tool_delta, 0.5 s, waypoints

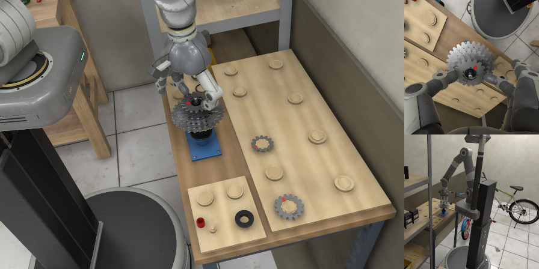R -84 603 689, 2 100 2, -68 0 74, 54, tips 0 -41 164, 30 94 177, 0 37 166, -30 95 175. Base. Camera 1567, -8 73 68, 99 11 0

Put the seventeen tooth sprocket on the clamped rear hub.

R500500502500500500485t500506498i500500500m500492497r500500500 B500500500
